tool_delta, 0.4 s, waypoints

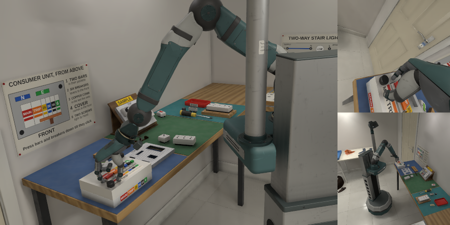R -222 503 901, 0 100 4, -100 0 -7, 21, tips 15 22 125, 16 72 126, 7 44 74. Base. Camera 586, -2 31 95, 100 6 0

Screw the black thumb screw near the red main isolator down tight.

R521498500496481471499t500501500i499500499m500500499
